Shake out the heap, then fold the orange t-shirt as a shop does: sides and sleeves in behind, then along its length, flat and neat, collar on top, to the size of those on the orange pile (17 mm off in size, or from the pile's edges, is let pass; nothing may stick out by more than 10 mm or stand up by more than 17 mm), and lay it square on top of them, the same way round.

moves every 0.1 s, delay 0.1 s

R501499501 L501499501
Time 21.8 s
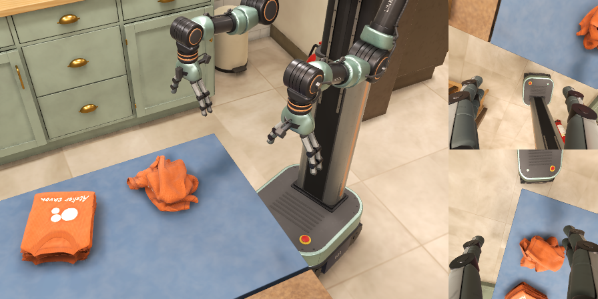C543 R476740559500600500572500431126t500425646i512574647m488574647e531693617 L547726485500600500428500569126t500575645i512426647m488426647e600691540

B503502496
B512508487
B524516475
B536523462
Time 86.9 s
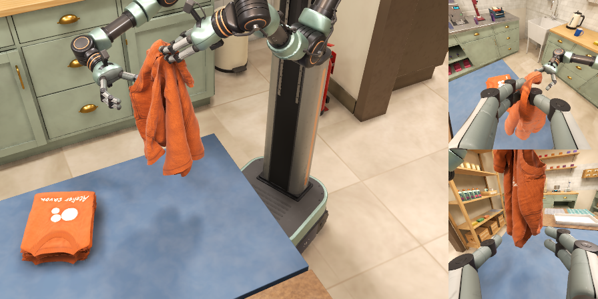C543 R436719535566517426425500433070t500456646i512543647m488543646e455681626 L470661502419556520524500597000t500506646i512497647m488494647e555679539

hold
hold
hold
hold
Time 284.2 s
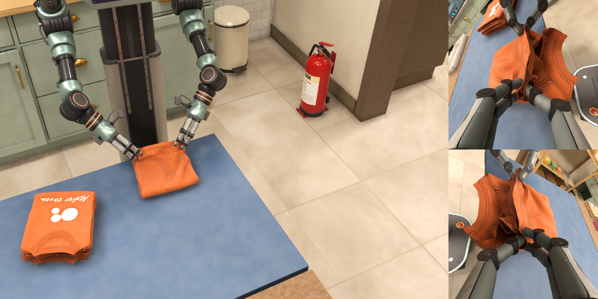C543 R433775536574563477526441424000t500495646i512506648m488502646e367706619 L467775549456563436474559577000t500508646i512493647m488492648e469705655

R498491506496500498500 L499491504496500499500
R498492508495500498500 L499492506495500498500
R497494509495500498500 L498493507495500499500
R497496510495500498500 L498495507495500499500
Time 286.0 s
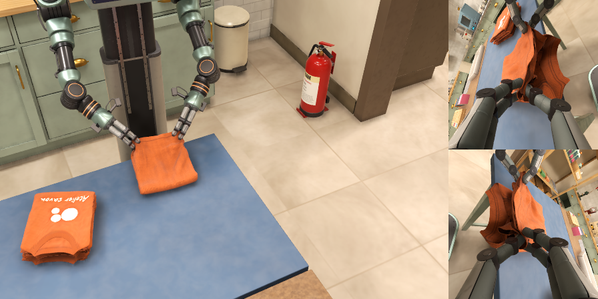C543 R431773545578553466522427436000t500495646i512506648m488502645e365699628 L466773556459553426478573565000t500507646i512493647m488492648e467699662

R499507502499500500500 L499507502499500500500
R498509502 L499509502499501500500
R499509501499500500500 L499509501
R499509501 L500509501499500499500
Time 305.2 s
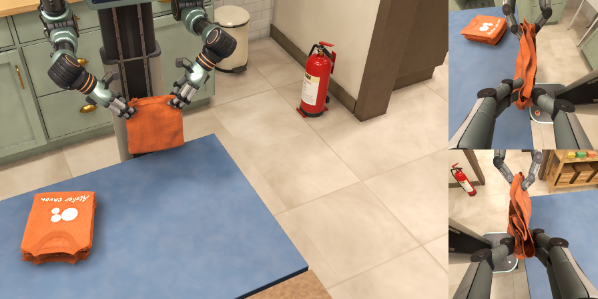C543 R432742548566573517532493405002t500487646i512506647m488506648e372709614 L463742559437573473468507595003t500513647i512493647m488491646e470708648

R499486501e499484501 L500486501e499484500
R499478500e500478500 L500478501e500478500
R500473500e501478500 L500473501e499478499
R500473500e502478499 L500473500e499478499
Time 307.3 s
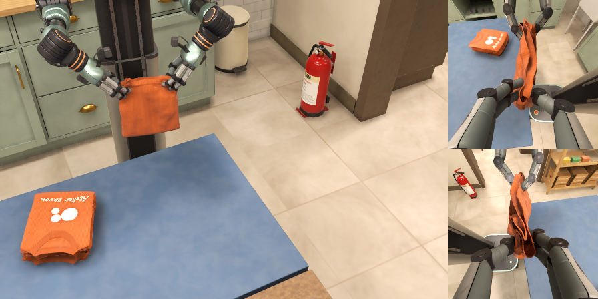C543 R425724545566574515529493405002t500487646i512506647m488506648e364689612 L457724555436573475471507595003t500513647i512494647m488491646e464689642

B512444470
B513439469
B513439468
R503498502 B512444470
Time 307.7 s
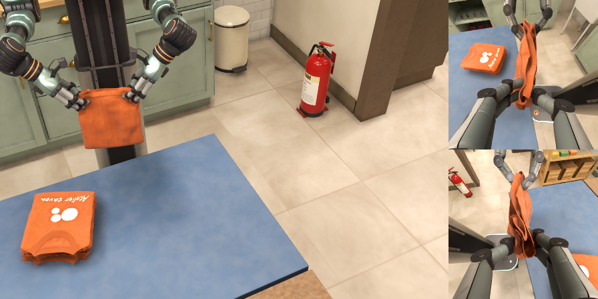C543 R394724532568573509521493402002t500487646i512506647m488506648e343689605 L427724539435573481479507598003t500513647i512494647m488491646e445689627

B510452474
B507465481
B505477488
B504491494
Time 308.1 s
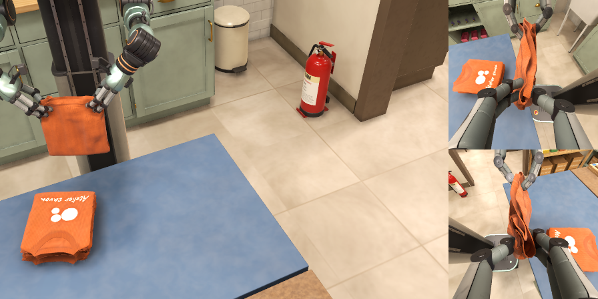C543 R375724526568573505515493401002t500487646i512506647m488506648e328689602 L407724531434573485486507599003t500513647i512494647m488491646e432689617

B511499497
B525500494
B542497489
B553494486
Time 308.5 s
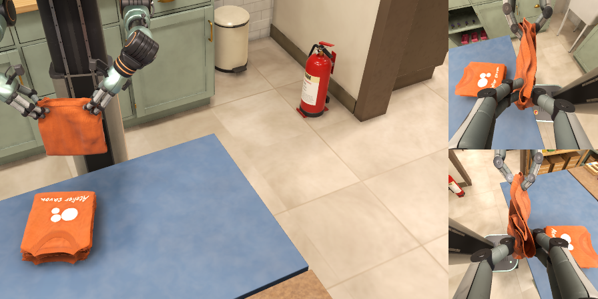C543 R376723520568573503513492401002t500487646i512506647m488506648e329689593 L409723524433573485487508599003t500513647i512494647m488491646e433689607

B558493485
B556493485
B547495487
B536496490
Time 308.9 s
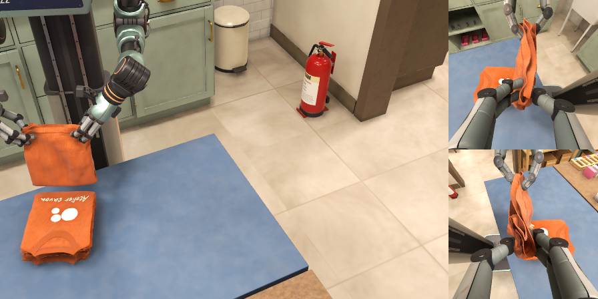C543 R372725492568573502509494401002t500487646i512506647m488506648e329689573 L405724495433573490491506599003t500513647i512494647m488491646e433689582

B518499495
hold
hold
hold
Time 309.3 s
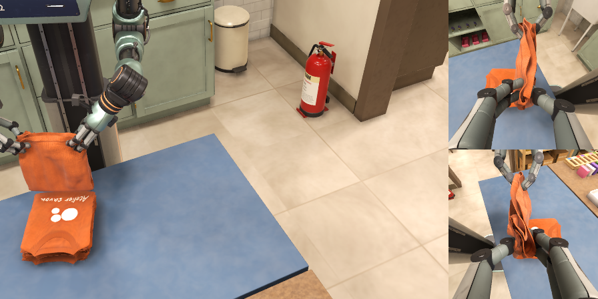C543 R372724491568573500508493401002t500487646i512506647m488506648e330689570 L405724493433573490492507599003t500513647i512494647m488491646e434689578

hold
hold
hold
hold
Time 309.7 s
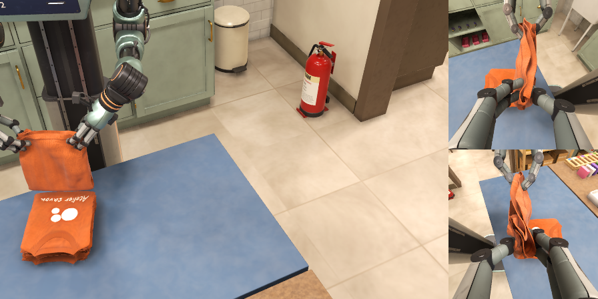C543 R372724490568573501508493401002t500487646i512506647m488506648e330689569 L405724493433573490492507599003t500513647i512494647m488491646e434689577

hold
hold
hold
hold
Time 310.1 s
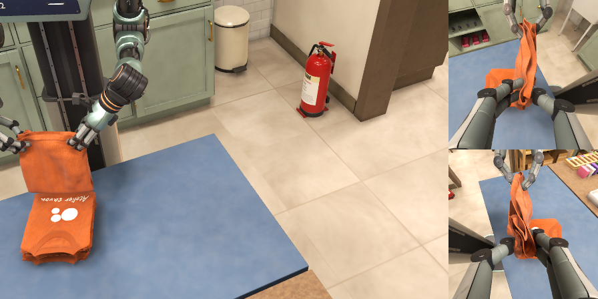C543 R372724490568573500508493401002t500487646i512506647m488506648e330689569 L405724493433573489492507599003t500513647i512494647m488491646e434689577

hold
hold
hold
hold
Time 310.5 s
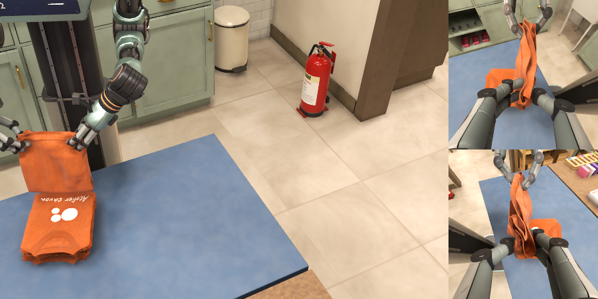C543 R372724490568573500508493401002t500487646i512506647m488506648e330689569 L405724493433573490492507599003t500513647i512494647m488491646e434689577

hold
hold
hold
hold
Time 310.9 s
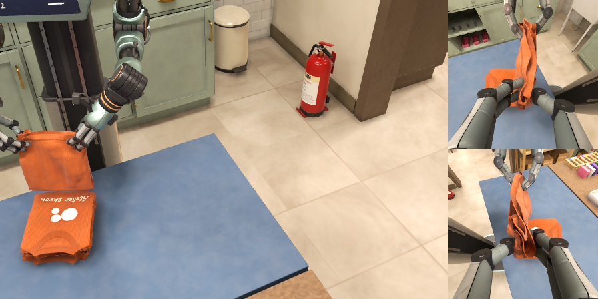C543 R372724490568573500508493401002t500487646i512506647m488506648e330689569 L405724493433573490492507599003t500513647i512494647m488491646e434689577

hold
hold
hold
hold
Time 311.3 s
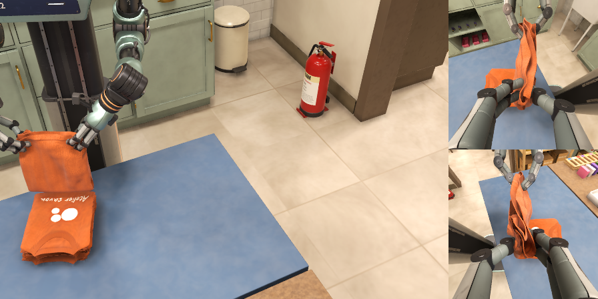C543 R372724490568573500508493401002t500487646i512506647m488506648e330689569 L405724493433573490492507599003t500513647i512494647m488491646e434689577

hold
hold
hold
hold
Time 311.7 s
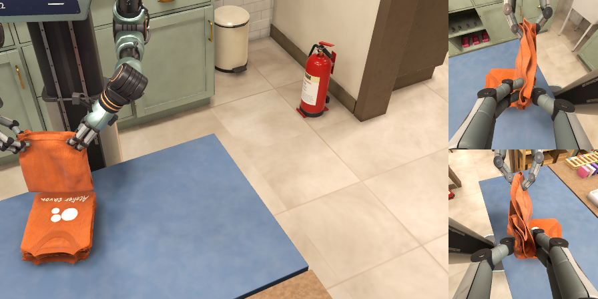C543 R372724490568573500508493401002t500487646i512506647m488506648e330689569 L405724493433573490492507599003t500513647i512494647m488491646e434689577

hold
hold
R500500502 L500500502501500500500
R499500504501500500500 L499500504
R499499506503500500500 L499499506502500500500
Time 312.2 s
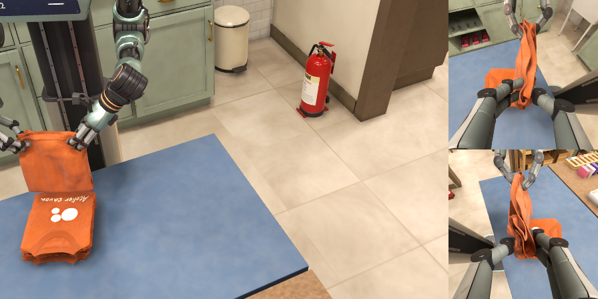C543 R372724491568573501508494400002t500487646i512506647m488506648e330689569 L405724494433573490492506599003t500513647i512494647m488491646e433689578

R499499507503500500500 L499499507503500500500
R499499508503500500500 L499499508504500501500
R499500509503499500500 L499500508503500501500
R498500509504499501500 L499500508503500500500
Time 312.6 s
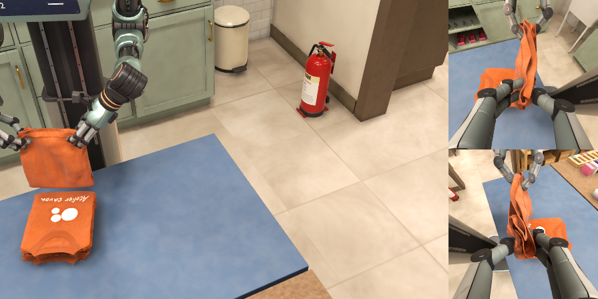C543 R372724494568573504508498400002t500487646i512506647m488506648e329689570 L405724497432573493492502600003t500513647i512494647m488491646e433688579

R498500508504500501500 L499500508504500500500
R498499508504500500500 L498500508504500500500
R499499508503500500500 L498500508503500501500
R499499507502500500500 L498499507503500501500
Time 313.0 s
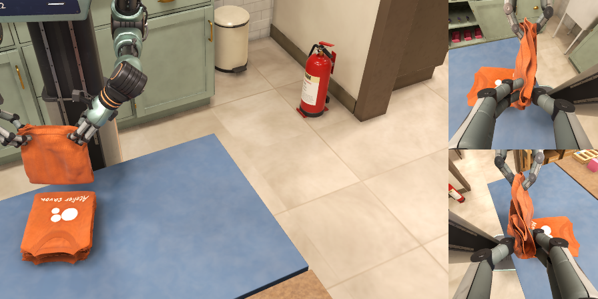C543 R371724498568573508508504400002t500487646i512506647m488506648e328688572 L404724500432573497492496600003t500513647i512494647m488491646e432687580

R500500505502500500500 L500499505
hold
R500499501 L500500501
R500499500
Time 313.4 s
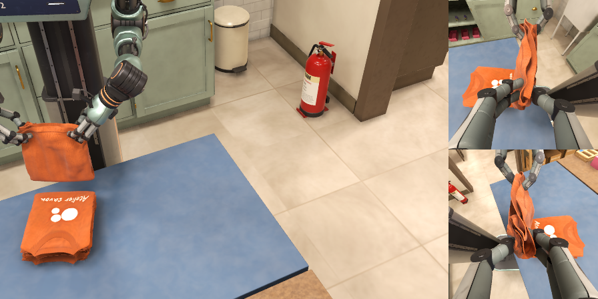C543 R371724499568573509508505400002t500487646i512506647m488505648e328688572 L404724501431573498492495600003t500513647i512494647m488491646e432687581

hold
hold
R500500500
R500504500e500505499 L500504500e499505500
R500512500e500514500 L500513500e499513500
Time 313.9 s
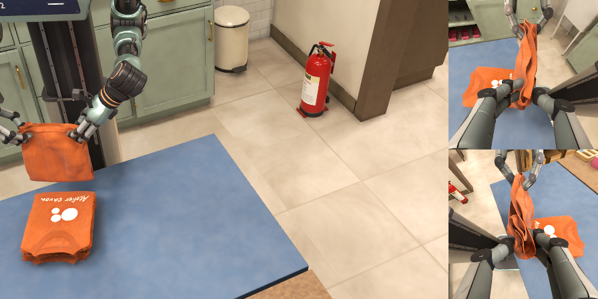C543 R371724499568573509509505400002t500487646i512506647m488505648e328688572 L404724501431573498492495600003t500513647i512494647m488491646e432688581

R500521500e500521500 L500521500e500520500
R500524500e500523500 L500524500e501523500
R500522501e500522500 L501522500e500522500
R500518501e500522500 L501518501e499522500
